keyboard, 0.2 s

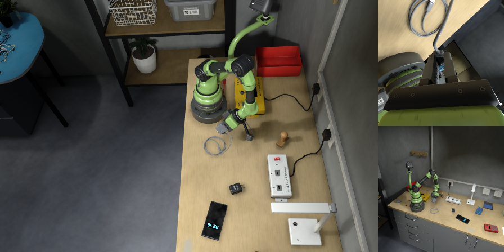R 26 1151 770, -68 73 -3, -42 -42 -81, 14. Camera 1265, -8 82 57, 100 10 0

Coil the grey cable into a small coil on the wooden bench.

> a6 f13 s6 i7 q17 l1 x14
